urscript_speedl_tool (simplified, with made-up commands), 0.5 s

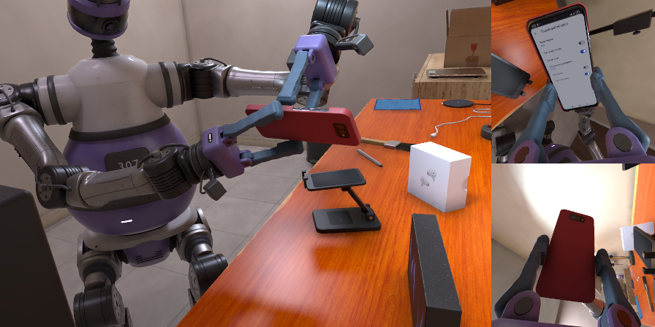R 44 166 555, 93 -33 -16, 36 78 51, 78. L 66 142 577, -43 63 -65, -35 -78 -52, 58. Camera 360, -3 36 93, 100 9 0

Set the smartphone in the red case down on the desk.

right: speedl(in_tool([0.000, 0.000, 0.000, 0.00, 0.00, 0.00]), a=5)
right: rq_move(81)
left: speedl(in_tool([-0.054, 0.000, 0.004, 0.00, 0.04, 0.00]), a=5)
left: rq_move(29)
